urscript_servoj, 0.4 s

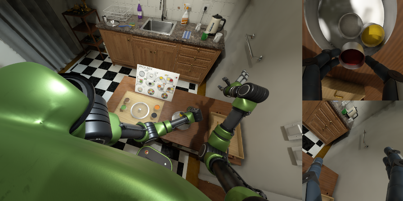R joints 0 23 115 16 -100 25, 719 -196 1250, 96 -3 -29, 24 -45 86, 126, tips 0 -75 146, 12 74 147, -12 74 147. L joints -40 19 72 -35 -70 -104, 545 -96 882, 6 -13 -99, 89 45 -1, 49, tips 0 33 145, 12 -32 146, -12 -33 147. Torso joints 738. Base. Camera 94 32 1729, 45 25 -86, 49 -87 0
servoj([-0.0005, 0.3973, 2.0060, 0.2756, -1.7526, 0.4411]) # right
rq_move(0) # right
set_thumb([0.000, -0.075, 0.146]) # right
set_index([0.012, 0.074, 0.147]) # right
set_middle([-0.012, 0.074, 0.147]) # right
servoj([-0.6919, 0.3336, 1.2499, -0.6186, -1.2205, -1.8180]) # left
rq_move(156) # left
set_thumb([0.000, 0.033, 0.145]) # left
set_index([0.012, -0.032, 0.146]) # left
set_middle([-0.012, -0.033, 0.147]) # left
set_torso([0.738])
set_base([0.000, 0.000, 0.0000])

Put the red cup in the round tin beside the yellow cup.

servoj([-0.6891, 0.3494, 1.1410, -0.6374, -1.1387, -1.7699]) # left
rq_move(185) # left
set_thumb([0.000, 0.024, 0.143]) # left
set_index([0.012, -0.025, 0.145]) # left
set_middle([-0.012, -0.027, 0.146]) # left
set_base([0.000, 0.000, 0.0001])
